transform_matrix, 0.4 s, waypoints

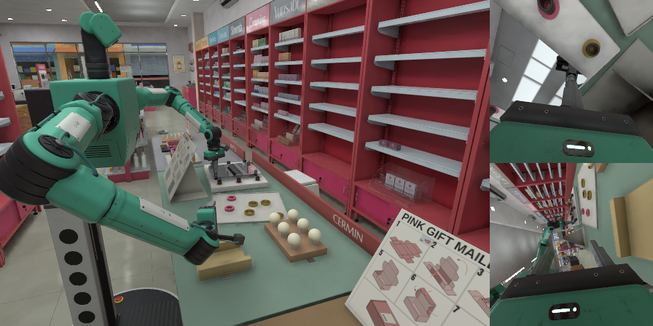R 412 -350 183, 22 96 -16, 0 -16 -99, 74. L 476 366 85, 1 2 -100, -84 -54 -2, 0. Base. Camera 371 -1176 618, 16 94 -30, 98 -18 -2
right matrix: 0.976 0.005 0.216 0.412 -0.212 -0.164 0.963 -0.350 0.040 -0.986 -0.159 0.183; gripper: 0.074
left matrix: 0.538 -0.843 0.011 0.476 -0.843 -0.538 0.015 0.366 -0.007 -0.018 -1.000 0.085; gripper: 0.000
base: 0.000 0.000 0.000

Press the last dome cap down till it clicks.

right matrix: 0.976 0.005 0.216 0.412 -0.212 -0.165 0.963 -0.350 0.040 -0.986 -0.160 0.183
left matrix: 0.538 -0.843 0.012 0.476 -0.843 -0.538 0.016 0.366 -0.007 -0.018 -1.000 0.078
